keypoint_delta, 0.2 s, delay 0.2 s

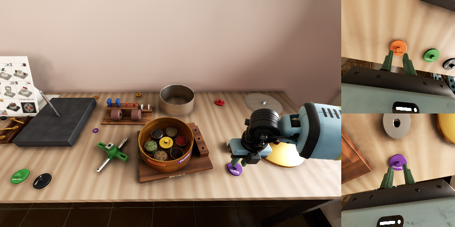R 250 501 259, 0 100 1, 100 0 0, 27. L -689 492 231, -1 100 0, 100 1 0, 27. Base. Head 0 44. Camera 554, 0 69 72, 100 0 0

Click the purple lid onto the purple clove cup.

R501528501 L500500500 B500500500 E500500
